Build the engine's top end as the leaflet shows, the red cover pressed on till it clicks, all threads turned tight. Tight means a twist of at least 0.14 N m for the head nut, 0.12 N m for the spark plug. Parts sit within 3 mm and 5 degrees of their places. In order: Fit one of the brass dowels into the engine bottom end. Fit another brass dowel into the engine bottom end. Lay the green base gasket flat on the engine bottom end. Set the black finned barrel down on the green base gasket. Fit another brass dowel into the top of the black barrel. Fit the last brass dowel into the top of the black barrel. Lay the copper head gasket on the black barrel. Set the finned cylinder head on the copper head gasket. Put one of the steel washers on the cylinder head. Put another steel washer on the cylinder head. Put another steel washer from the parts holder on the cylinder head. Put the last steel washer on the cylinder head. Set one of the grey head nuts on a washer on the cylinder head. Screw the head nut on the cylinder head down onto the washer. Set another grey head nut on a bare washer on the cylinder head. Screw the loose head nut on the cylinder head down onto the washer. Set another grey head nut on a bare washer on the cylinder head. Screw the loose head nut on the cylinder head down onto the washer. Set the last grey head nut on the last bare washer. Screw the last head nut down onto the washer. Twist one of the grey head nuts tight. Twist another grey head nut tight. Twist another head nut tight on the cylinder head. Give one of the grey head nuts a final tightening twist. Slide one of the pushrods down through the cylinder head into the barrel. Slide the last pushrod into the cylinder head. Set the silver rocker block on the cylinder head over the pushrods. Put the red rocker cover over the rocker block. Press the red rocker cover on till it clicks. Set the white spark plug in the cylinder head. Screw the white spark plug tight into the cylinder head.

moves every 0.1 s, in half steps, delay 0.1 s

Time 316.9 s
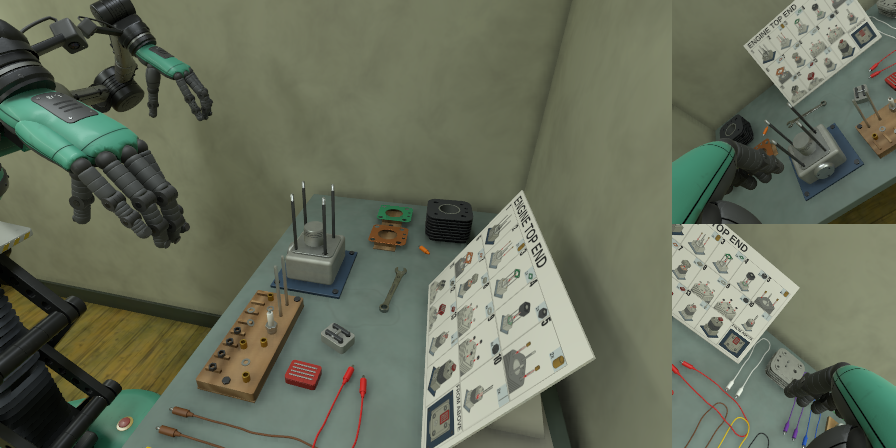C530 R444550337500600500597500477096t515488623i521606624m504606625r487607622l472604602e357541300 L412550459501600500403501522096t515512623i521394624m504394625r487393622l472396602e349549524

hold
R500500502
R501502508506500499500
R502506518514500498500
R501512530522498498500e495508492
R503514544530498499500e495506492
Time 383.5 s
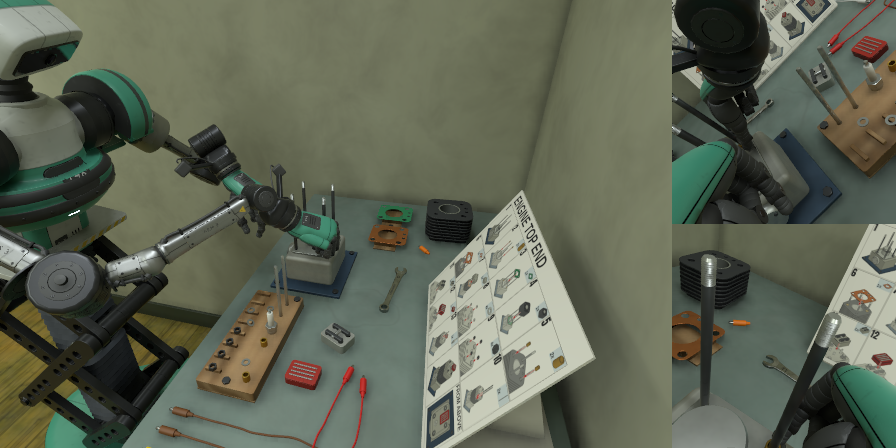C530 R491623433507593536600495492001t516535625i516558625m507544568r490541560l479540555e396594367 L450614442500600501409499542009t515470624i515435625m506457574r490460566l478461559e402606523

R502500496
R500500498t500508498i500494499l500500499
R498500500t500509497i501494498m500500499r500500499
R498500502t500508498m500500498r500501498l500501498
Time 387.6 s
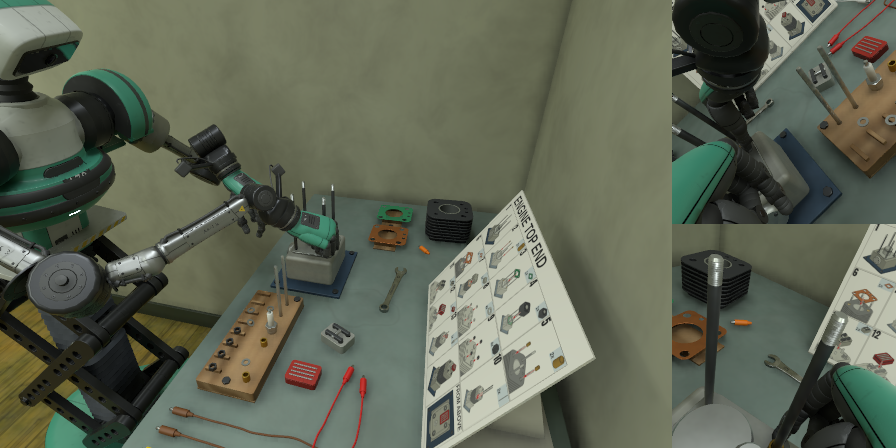C530 R490624434507593536600495492000t516536624i516559625m506543571r490540563l479539557e396595367 L450614442500600501409499542009t515470624i515435625m506457574r490460566l478461559e402606523

Rm500500497r500500497l500500498
Rr500501498l500500499
Rt500504499
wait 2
R500496500e501496494
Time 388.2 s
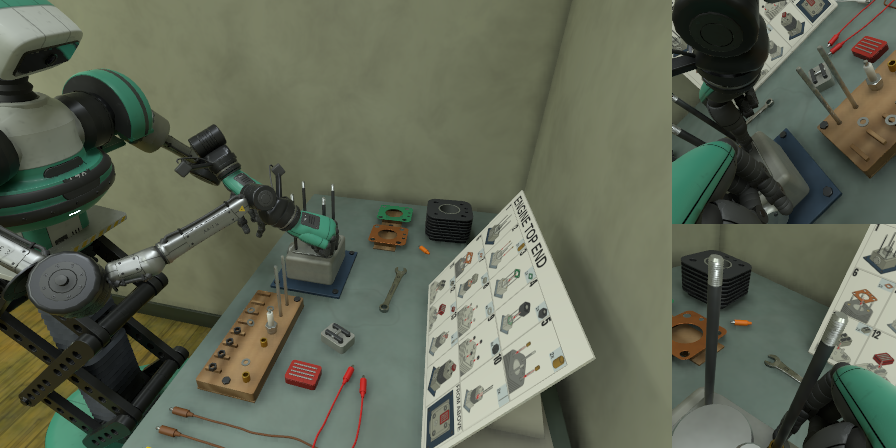C530 R490624434507593536600495492001t515536624i516560626m507543567r490541560l479540554e396595367 L450614442500600501409499542009t515470624i515435625m506457574r490460566l478461559e402606523

R500494500e503494494
R496496504
R494500505
R496502500
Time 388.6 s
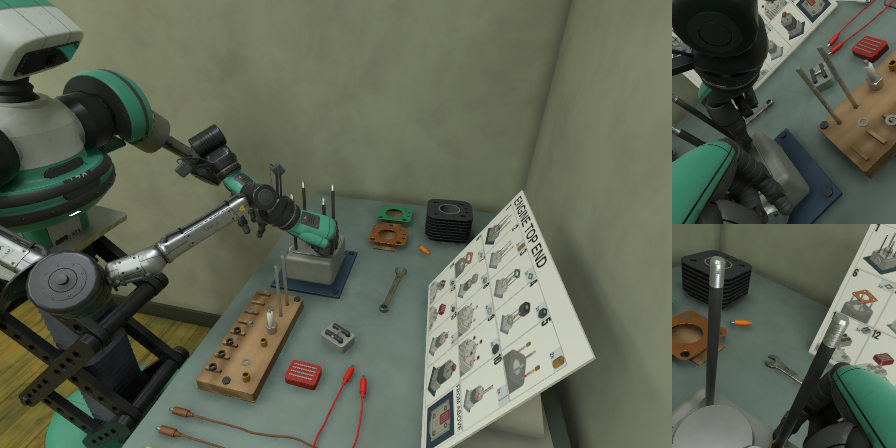C530 R490623434508593536600495492001t515536624i516560626m507543567r490541560l479540554e396594366 L450614442500600501409499542009t515470624i515435625m506457574r490460566l478461559e402606523

R497502494i501494498
R500502498t501504499i501493498
R500500504t501505498i501491497m500501499r500501499l500501499
R500500500t501506498m500501498r500501498l500501498
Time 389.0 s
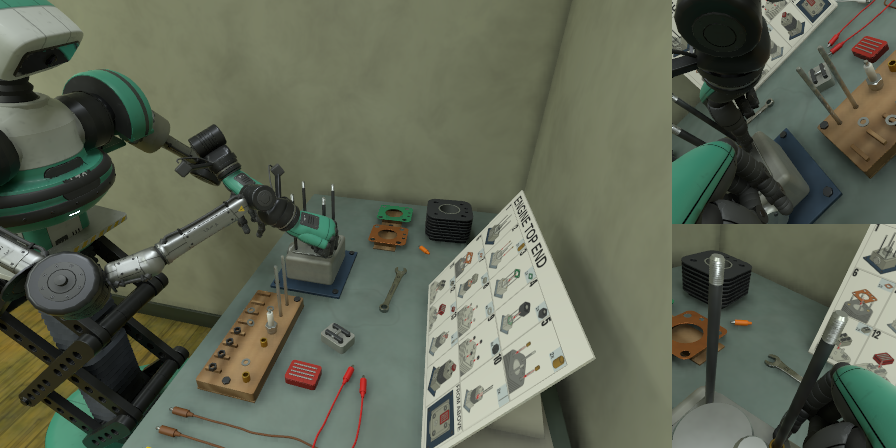C530 R490624434508593536600495492001t515536624i516560626m507544567r490541560l479540554e396594366 L450614442500600501409499542009t515470624i515435625m506457574r490460566l478461559e402606523

R500500496t502507498i502490497m500500497
R500500500t501506498i501492497m500500497r499501498l500501498
R500500504t501503499i501495498m500500499l500500499
R500500500i500496499m500500501r500500501l500499501
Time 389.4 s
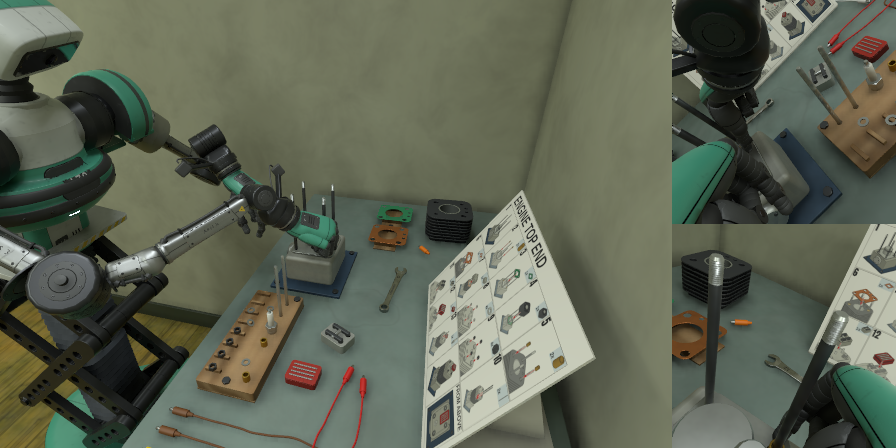C530 R490624434507593536600495492001t515536624i516560625m507544564r490543557l478542552e396594367 L450614442500600501409499542009t515470624i515435625m506457574r490460566l478461559e402606523

R502500496m500500502r500499502
R502500500i501495499m500500502l501499502
R502500504m500500502
R500500500t500504499r500500501
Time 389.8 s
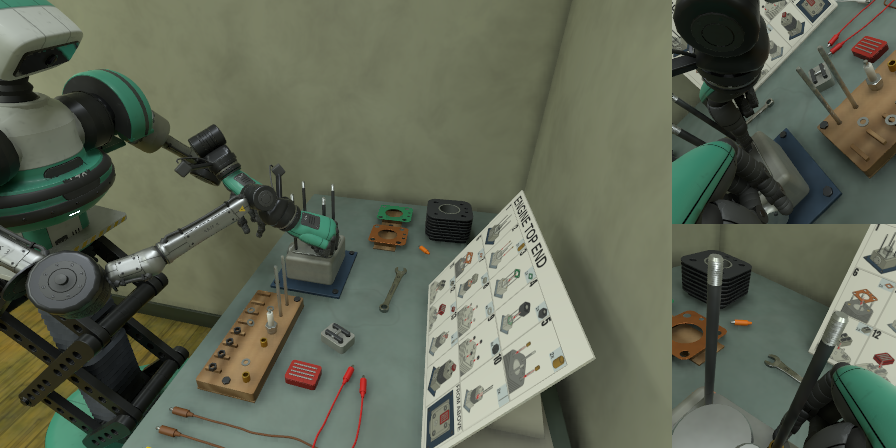C530 R490624434507593536600495492001t516535624i516559625m507544566r490542559l478540554e396594367 L450614442500600501409499542009t515470624i515435625m506457574r490460566l478461559e402606523

R502502496i500496499
R502502500
R502502504t500505499
R502502500t500506498i501495498
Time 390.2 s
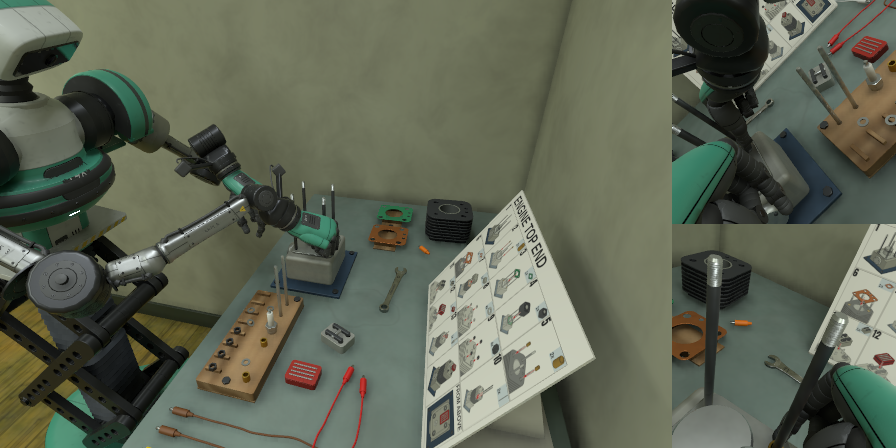C530 R491624434507593536600495492001t516535624i516559625m507544567r490542560l479540554e396594367 L450614442500600501409499542009t515470624i515435625m506457574r490460566l478461559e402606523

R501502494t501507498i501494498m500500499r500500499
R500502496t501508498i501493498m500500498r500501498l500501499
R498502500t500509498i501492498m500500497l500501498
R496502502t499510497i501491497r500501498
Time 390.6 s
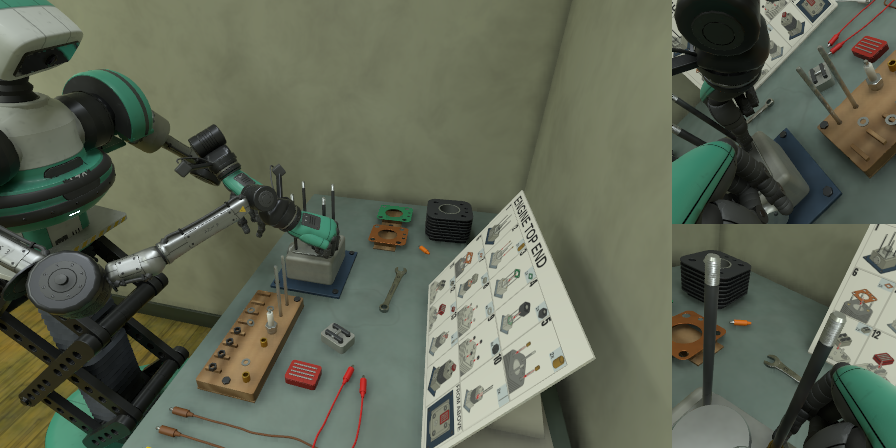C530 R491624434507593536600495492001t517535624i516559625m507544566r490542559l478541553e396594367 L450614442500600501409499542009t515470624i515435625m506457574r490460566l478461559e402606523

Rm500501498r500501498l500501498
hold
Rt500508498
Rt500506498i501492497
Rt500502499i500497499
R500498498t500499500i500501500
R499490490t500498500i500501500
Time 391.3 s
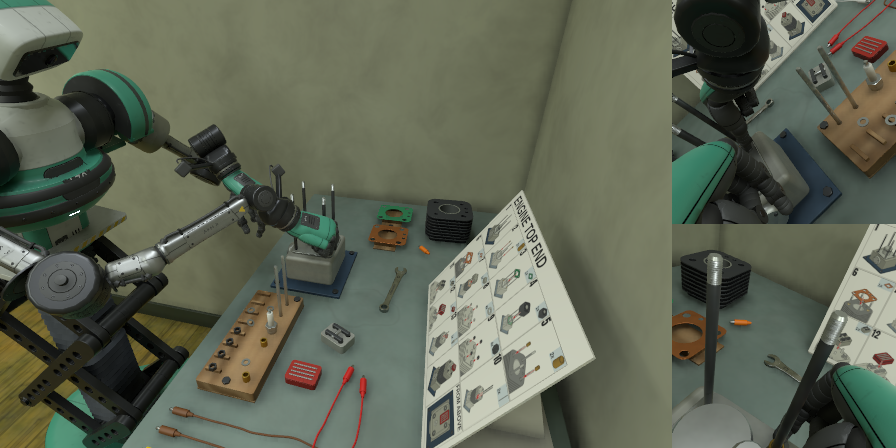C530 R490624434508593536600495492001t516536624i516560625m507545563r490543557l478542551e396594367 L450614442500600501409499542009t515470624i515435625m506457574r490460566l478461559e402606523

R498480480t500498500i500502500
R498482484502500498500t500498500i500502500
Rt499496500i499503500m500500502r500498503l500500502
R500500500500500500500t499496500m500499506r500499503l501498505
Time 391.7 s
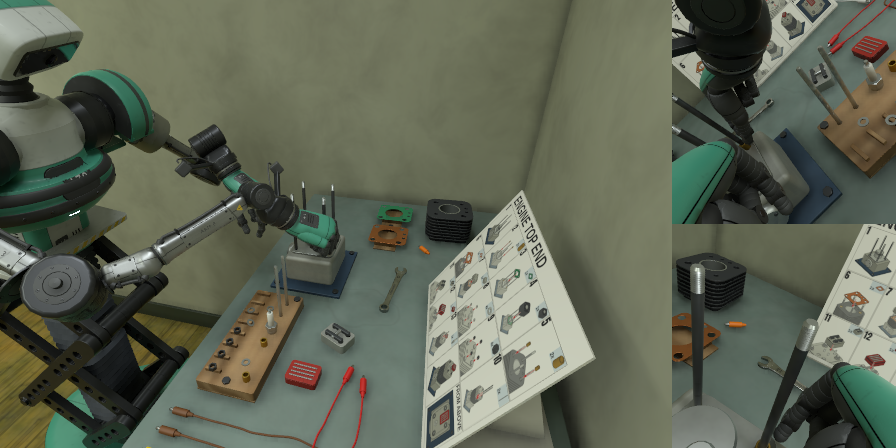C530 R490621431508593536600495492004t516534624i516562625m507545563r490543556l478542551e395594364 L450614442500600501409499542009t515470624i515435625m506457574r490460566l478461559e402606523

Rm500499504r500498507l500499503
R500500502m499499507r500499505l501498505
R499500510t500499500r500500503
R500502518m499500505r500500502l501499504
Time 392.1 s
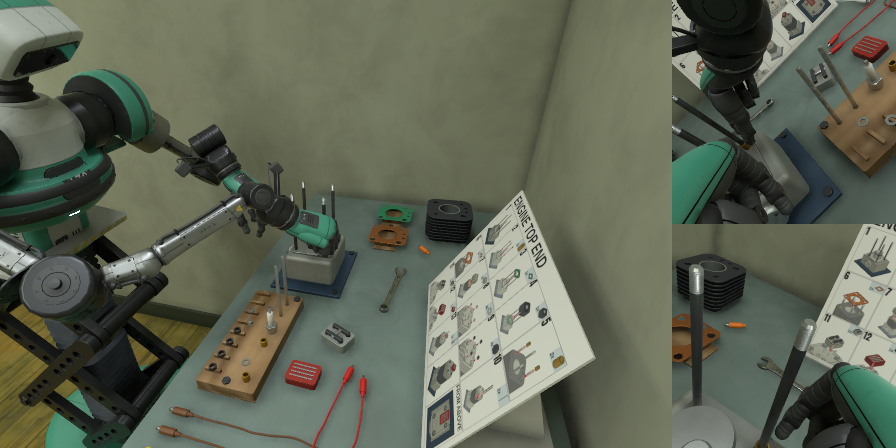C530 R490621431508593536600495492009t515530624i515564625m507544569r490541563l478540555e395594364 L450614442500600501409499542009t515470624i515435625m506457574r490460566l478461559e402606523

R500508518m500500502r500500502l500500502
R499514510m500500502
Rr500499501l500500501
R500504500r500499501
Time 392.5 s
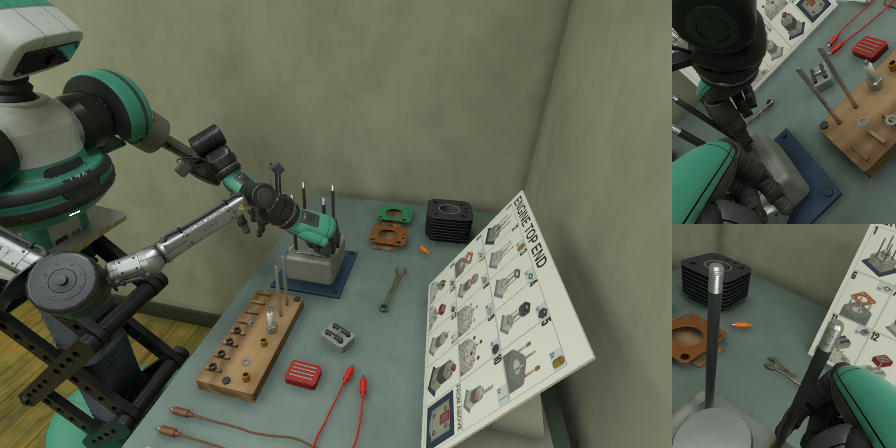C530 R490623434508593536600495492009t515530624i515564625m506543573r490541565l479539559e396595367 L450614442500600501409499542009t515470624i515435625m506457574r490460566l478461559e402606523

hold
hold
Rt500501500i501497500
Rt500504500i501495500
hold
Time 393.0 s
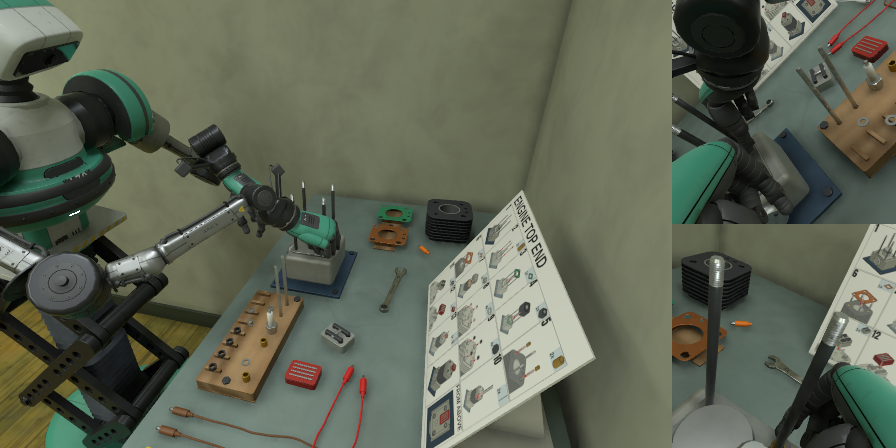C530 R490624434508593536600495492009t515530624i515564625m506543574r490540566l479539560e396595367 L450614442500600501409499542009t515470624i515435625m506457574r490460566l478461559e402606523

Ri500495500
Rt500503501i499500500
hold
Rt500504500
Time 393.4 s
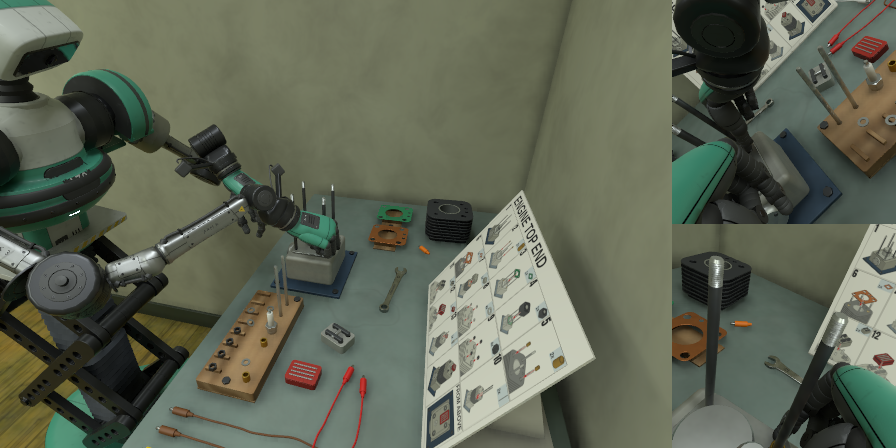C530 R490624434508593536600495492003t515534624i515561626m506543574r490540566l479539560e396595367 L450614442500600501409499542009t515470624i515435625m506457574r490460566l478461559e402606523

Rt500506500
Rt499503499i500498499
Rt500505498i501493498m500500499r500500499l500500499
Rt501509497i502489497m500500497r500500497l500500497
Rt501510497i502488497l501500497
Rt501510497m500500497r500500497
